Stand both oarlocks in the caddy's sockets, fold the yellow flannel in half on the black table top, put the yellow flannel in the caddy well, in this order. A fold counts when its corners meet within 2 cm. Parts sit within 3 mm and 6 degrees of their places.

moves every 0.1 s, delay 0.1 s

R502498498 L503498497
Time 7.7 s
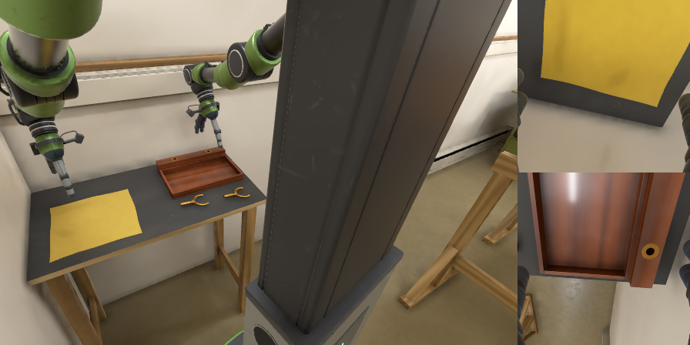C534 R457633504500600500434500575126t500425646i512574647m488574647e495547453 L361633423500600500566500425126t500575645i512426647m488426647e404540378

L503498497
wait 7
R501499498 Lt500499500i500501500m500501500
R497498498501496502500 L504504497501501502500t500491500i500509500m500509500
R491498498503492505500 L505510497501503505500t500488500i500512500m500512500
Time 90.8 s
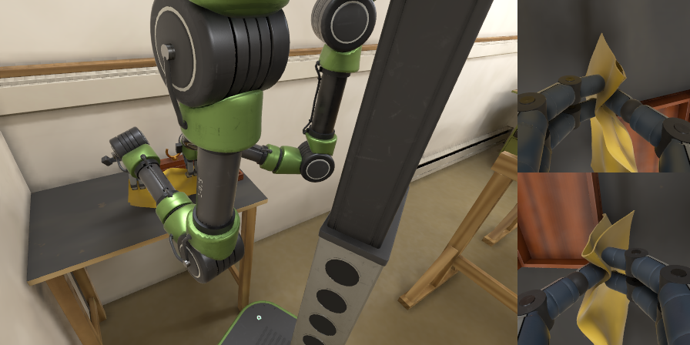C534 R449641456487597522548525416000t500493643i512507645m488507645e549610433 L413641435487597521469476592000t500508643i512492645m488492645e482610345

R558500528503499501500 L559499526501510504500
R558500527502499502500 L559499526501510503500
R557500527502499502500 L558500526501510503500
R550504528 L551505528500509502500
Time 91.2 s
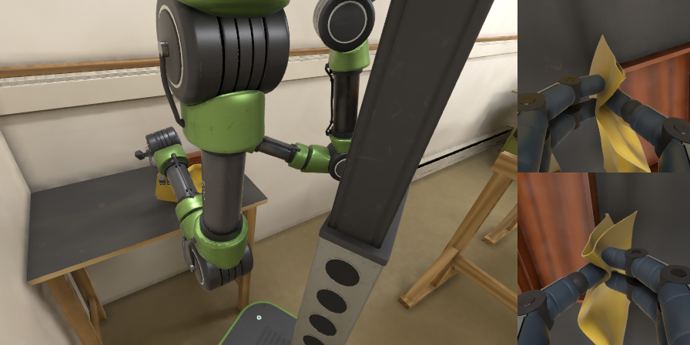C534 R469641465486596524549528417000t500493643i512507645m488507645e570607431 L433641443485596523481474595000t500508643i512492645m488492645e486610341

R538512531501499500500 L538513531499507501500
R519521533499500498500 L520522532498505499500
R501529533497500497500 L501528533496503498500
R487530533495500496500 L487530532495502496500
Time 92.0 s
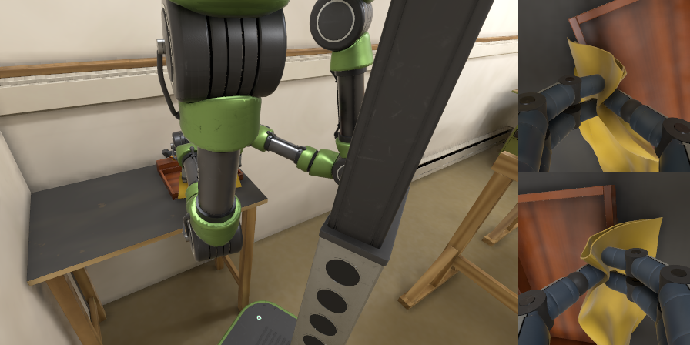C534 R478654486489598518550521416000t500493643i512507645m488507645e569606420 L443654464489598517491482598000t500508643i512492645m488492645e481608357

R479518533494500496500 L478519533494500496500
R479518531494500496500 L480519531495500497500
R480519530495500497500 L480519530495500497500
R481519528496500497500 L481518528496500497500
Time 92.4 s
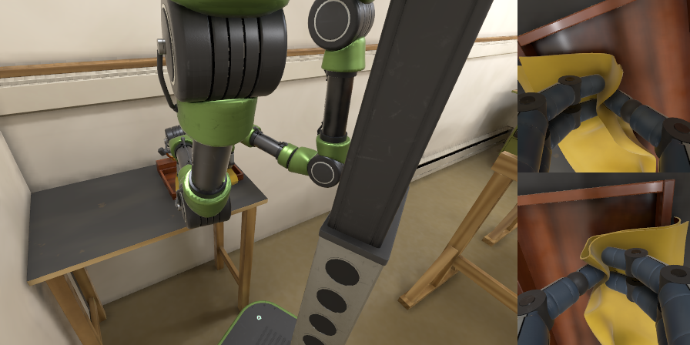C534 R471661498494599510551512415000t500493643i512507645m488507645e554610426 L436661476494599509490490599000t500508643i512492645m488492645e474602373

R483517525496500498500 L483517525496500497500
R487513519497500498500 L487513519
R493507511
L498502503500500500500
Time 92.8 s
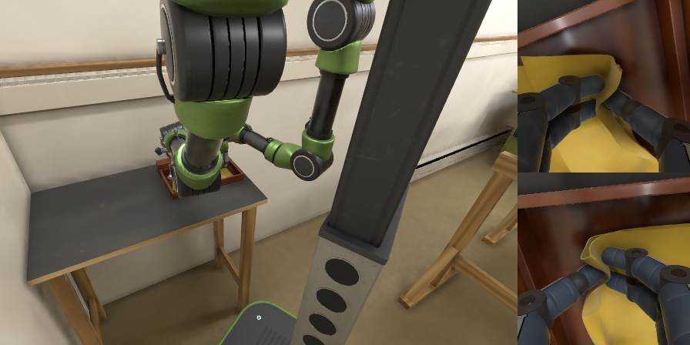C534 R466667507497600505551506414000t500493643i512507645m488507645e544610434 L430668485497600504490496599000t500508643i512492645m488492645e467594388

L500499499
hold
hold
hold
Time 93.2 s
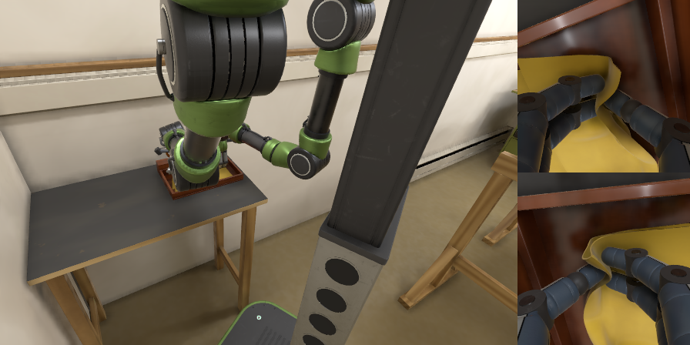C534 R465668508497600504551505414000t500493643i512507645m488507645e543610435 L429668486497600504490496599000t500508643i512492645m488493645e466592389

hold
R499499498 L500499498
L500499497
R499499497
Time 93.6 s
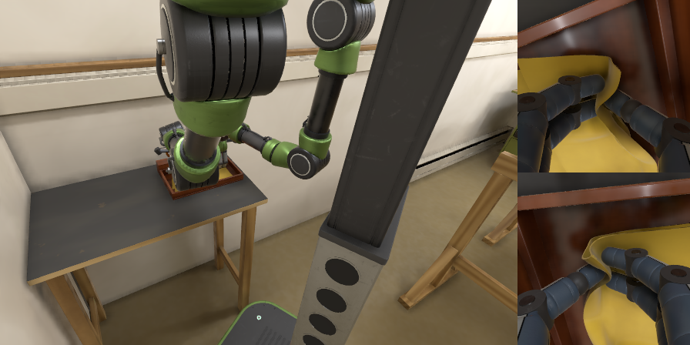C534 R465668508497600504551505414000t500493643i512507645m488507645e543610435 L429668486497600504490496599000t500508643i512492645m488493645e466592389

hold
hold
hold
hold
Rt500499500i500501500m500501500 Lt500501500i500499500m500499500
